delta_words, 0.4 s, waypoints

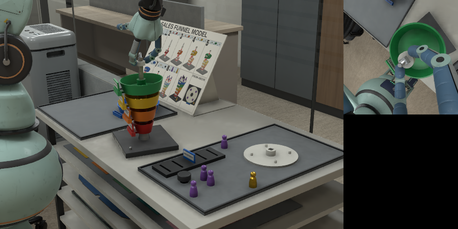R -104 341 1409, -25 88 41, 53 48 -70, 93, tips 0 -119 121, 20 10 149, -19 9 148. Base. Camera 1389, -1 34 94, 100 3 0

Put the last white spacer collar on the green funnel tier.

R down 40 tipaway 0 close 16t500500500i491499497m506499498 B500500500
